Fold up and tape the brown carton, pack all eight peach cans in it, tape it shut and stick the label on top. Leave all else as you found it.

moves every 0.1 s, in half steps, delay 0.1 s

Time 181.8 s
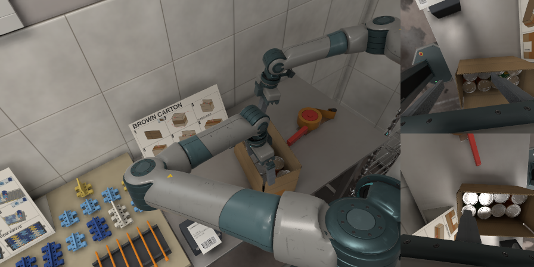C550 R541723456484599495527499404000e636642456 L539722393515599505465501594128e462648337

hold
L512498505502502499500
hold
hold
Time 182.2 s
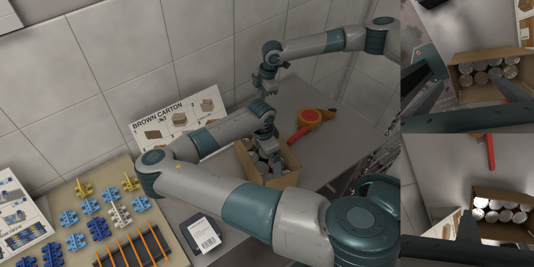C550 R540723462483598494532500405000e635642456 L542723396516598505468500595128e464649341

hold
hold
L500498500
hold
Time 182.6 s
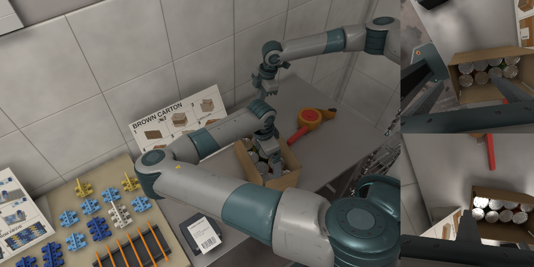C550 R540723462483598495532500405000e635642456 L542723396516598505468500595128e464649341

R501498498 L499498498
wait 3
R505538495 L503540495
R508574490e495538491 L503574495
R514588474500502500500 L498586509500502500500
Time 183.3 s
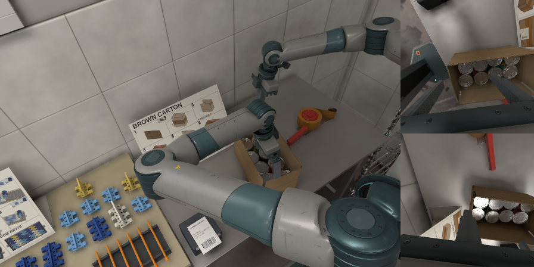C550 R541725462483598495532500405000e635645455 L542725396516598506468500595128e465652340

R516570460 L490568532
R521546445 L485544552
R525554431 L480534563
R523554432 L477534568e520506530
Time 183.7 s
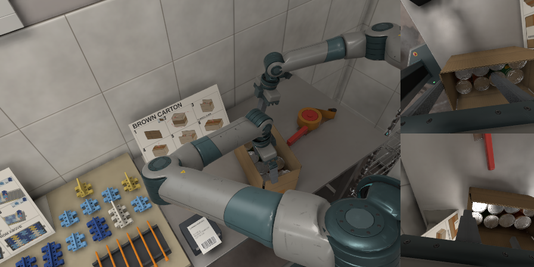C550 R543735455483598495531500405000e637649454 L541736401517598505469501595128e468657342

R522542434 L477538568
R519546439 L480544559
R516546444 L485546552
R515550455 L488544540
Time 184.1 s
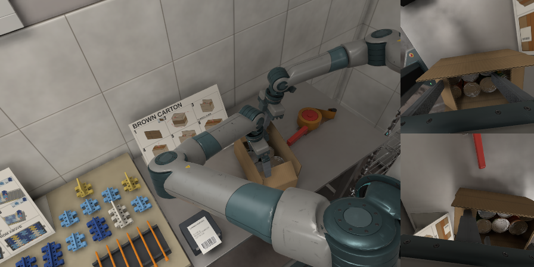C550 R546742447483598496531501405000e639653454 L538742410517598504469502595128e470658346

R511548464 L488542534
R508534477 L491532527
R505512486498500501500 L493520519
R507462494497500503500e508478508 L496510509
